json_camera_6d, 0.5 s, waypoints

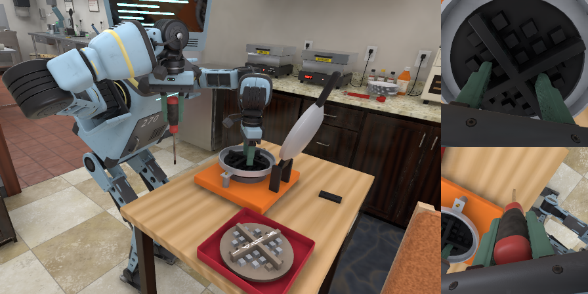R -130 -83 738, -4 90 42, -100 0 -9, 29. L 94 36 927, -5 91 41, -11 -42 90, 55. Base. Camera 520, 5 -90 -42
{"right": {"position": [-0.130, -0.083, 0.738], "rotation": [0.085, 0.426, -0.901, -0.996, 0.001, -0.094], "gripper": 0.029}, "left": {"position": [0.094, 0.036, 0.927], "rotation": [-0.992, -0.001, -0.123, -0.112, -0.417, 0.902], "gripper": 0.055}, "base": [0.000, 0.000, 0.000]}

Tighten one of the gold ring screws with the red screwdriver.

{"right": {"position": [-0.129, -0.084, 0.738], "rotation": [0.085, 0.426, -0.901, -0.996, 0.001, -0.094], "gripper": 0.000}, "left": {"position": [0.095, 0.023, 0.924], "rotation": [-0.992, -0.006, -0.127, -0.112, -0.423, 0.899], "gripper": 0.058}, "base": [0.000, 0.000, 0.000]}
